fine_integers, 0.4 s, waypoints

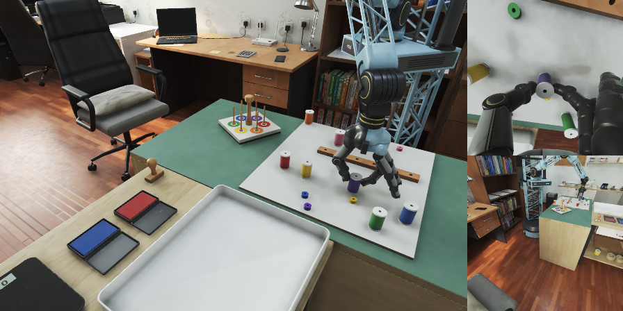R 508 592 842, 0 0 -100, -77 64 0, 27, tips 0 -27 175, 30 109 170, 0 24 177, -30 107 170. Base. Camera 1014 1182 1390, -19 -81 -56, -97 24 -2
50819,59214,84212,13359,-28431,56,2678,0,-2654,17504,3034,10884,16974,0,2354,17689,-3034,10670,17043,0,0,0

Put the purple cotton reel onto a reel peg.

50827,59244,84682,13376,-28436,37,1205,0,-1099,17006,3034,10663,17064,0,3,16778,-3034,9854,17497,0,0,3
